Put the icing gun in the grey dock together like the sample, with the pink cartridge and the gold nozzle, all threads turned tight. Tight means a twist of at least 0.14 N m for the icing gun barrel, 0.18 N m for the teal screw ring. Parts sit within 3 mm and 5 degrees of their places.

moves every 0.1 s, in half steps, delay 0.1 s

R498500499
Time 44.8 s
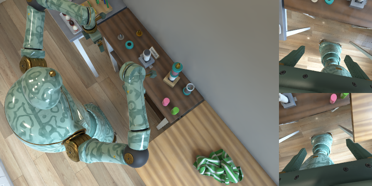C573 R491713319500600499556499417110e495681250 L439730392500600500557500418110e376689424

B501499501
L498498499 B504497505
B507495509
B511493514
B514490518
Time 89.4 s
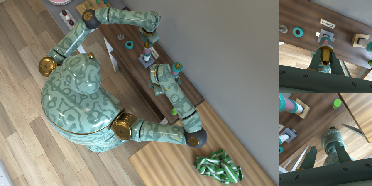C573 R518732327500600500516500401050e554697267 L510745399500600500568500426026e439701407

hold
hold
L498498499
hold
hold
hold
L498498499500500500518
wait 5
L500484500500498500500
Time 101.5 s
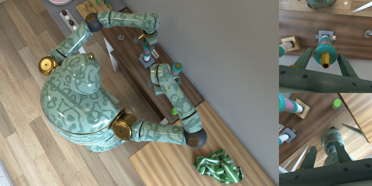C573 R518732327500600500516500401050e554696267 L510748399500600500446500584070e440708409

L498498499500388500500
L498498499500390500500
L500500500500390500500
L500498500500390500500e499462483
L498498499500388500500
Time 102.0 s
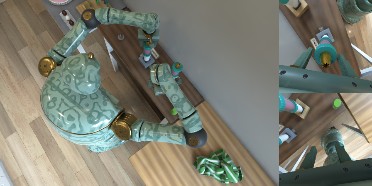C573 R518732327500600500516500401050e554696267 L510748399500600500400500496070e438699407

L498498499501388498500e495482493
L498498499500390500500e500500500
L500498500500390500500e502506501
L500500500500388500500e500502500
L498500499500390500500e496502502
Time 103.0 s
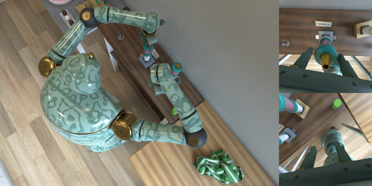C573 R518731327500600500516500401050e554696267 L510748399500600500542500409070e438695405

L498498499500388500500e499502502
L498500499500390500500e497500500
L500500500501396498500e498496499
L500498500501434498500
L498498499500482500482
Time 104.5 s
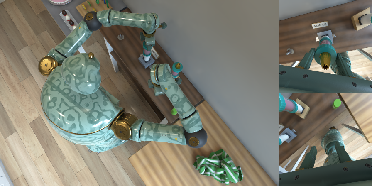C573 R518732327500600500516500401050e554696267 L510748399500600500508500400057e440708409

L498500499502612501500
L498500499502610501500e511540496
L498502499500612500500e510532498
L500502500500614500500e504516498
L500502500500612500500e501508498
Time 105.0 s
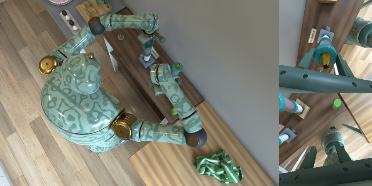C573 R518732327500600500516500401050e554697267 L510748399500600500418500443057e442717409

L498502499500612500500e504506498
L497502500500610500500e499504502
L499502502500612500500e499500502
L499502502500612500500e499500502
L500502500500610500500e500500500
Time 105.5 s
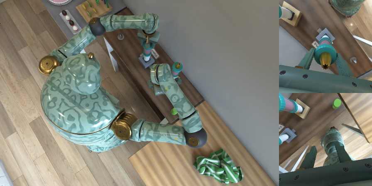C573 R518732327500600500516500401050e554697267 L510748399500600500410500543057e442718409

L500502500500612500500e500500500
L500502500500612500500e497500500
L500502500501612498500e499502502
L498502499501610498500e502504501
L500502500500614500500e500504500
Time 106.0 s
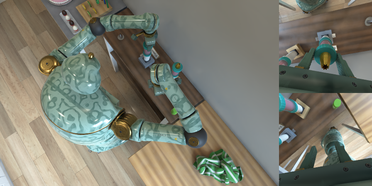C573 R518731327500600500516500401050e554696267 L510748399500600500490500600057e442717408

L500502500500614500500
L498502499500612500500
L498502499500604500500
L500500500500566500500
L501500498500524500500
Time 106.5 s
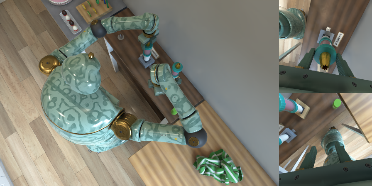C573 R518732327500600500516500401050e554697267 L510749399500600500580500560057e444722408

hold
L498500499
hold
hold
L498500499500458500513
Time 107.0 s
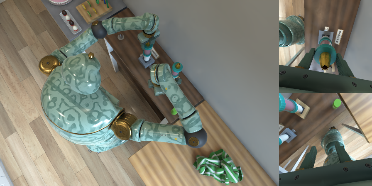C573 R518732327500600500516500401050e554697267 L510749399500600500586500551057e444723407

L501500498500414500500
L500500500500398500500
L500500500500398500500
L500500500500398500500
L500498500501396498500
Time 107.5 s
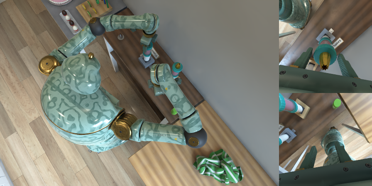C573 R518732327500600500516500401050e554697267 L510749399500600500534500594070e442717409

L498498499501396498500
L498498499500398500500
L500498500500398500500
L500498500500398500500
L498498499500398500500
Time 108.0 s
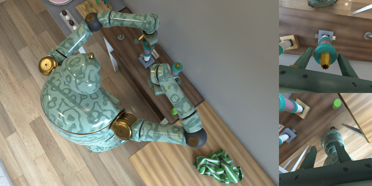C573 R518732327500600500516500401050e554697267 L510749399500600500442500582070e440708409

L498498499500398500500
L498498499500396500500
L500498500500398500500
L500498500500396500500
L498498499501404498500
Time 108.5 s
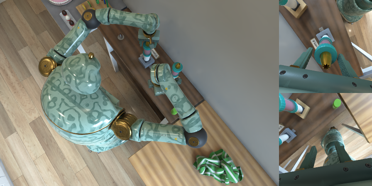C573 R518732327500600500516500401050e554697267 L510749399499600500400499500070e439700407

L498500499501440498500
L498500499498486499482
L498498499498540499500e498506506
L499498502500580500500
L498500499500598500500
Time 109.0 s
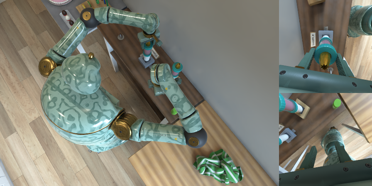C573 R518732327500600500516500401050e554697267 L510749399500600500406500466057e438697406

L498500499500600500500
L498500499502602501500
L498500499502600501500
L498500499502602501500
L497500500500600500500
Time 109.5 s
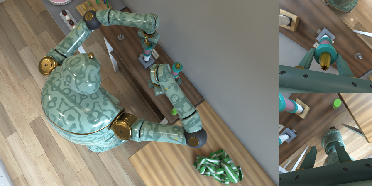C573 R518732327500600500516500401050e554697267 L510749399500600500412500547057e439706409

L497500500502600501500
L498500499502598501500
L500500500502588501500
L499500502502576501500
L497500500502570501500
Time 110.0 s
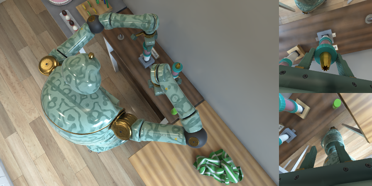C573 R518732327500600500516500401050e554697267 L510749399500600500492500600057e441714409

L497500500502566501500
L500500500500544500500
L500500500
hold
hold
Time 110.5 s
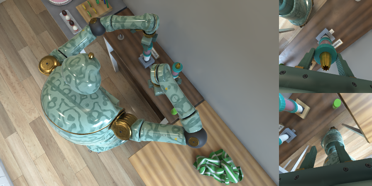C573 R518732327500600500516500401050e554697267 L510749399500600500534500594057e442718408

L500500500500502500513
hold
hold
L498498499
L498490499
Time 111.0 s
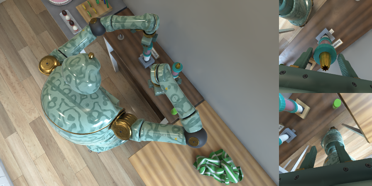C573 R518732327500600500516500401050e554697267 L510749399500600500535500594070e442718408

L498476499
L498454499
L498428499
L488418514
L469428539e469434508
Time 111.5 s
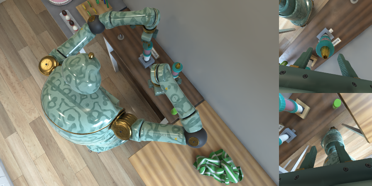C573 R518732327500600500516500401050e554697267 L510737399500600500535500594070e443710407

L453448565e450452528
L443470577e446474539
L442484582e441484542
L441492579e442490538
L450496565e456504531
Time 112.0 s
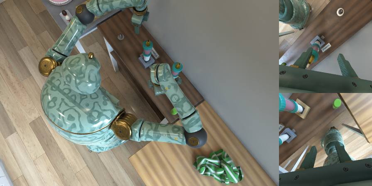C573 R518732327500600500516500401050e554696267 L496728417500600500535500594070e431700413

L466496547e470506520
L481500526e484502510
hold
hold
hold
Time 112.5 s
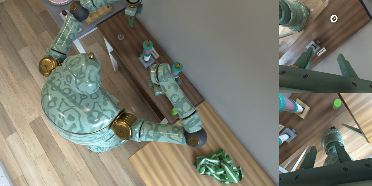C573 R518732327500600500516500401050e554697267 L490727426500600500535500594070e423700418

hold
hold
hold
hold
hold
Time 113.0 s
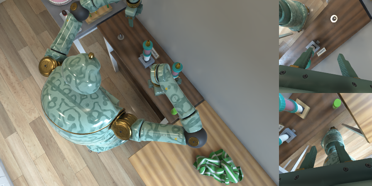C573 R518732327500600500516500401050e554697267 L490727426500600500535500594070e424700418

hold
hold
hold
hold
hold
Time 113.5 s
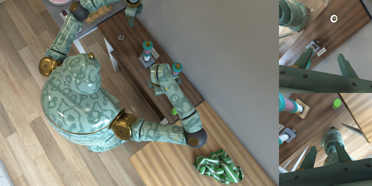C573 R518732327500600500516500401050e554697267 L490727426500600500535500594070e424700418

done
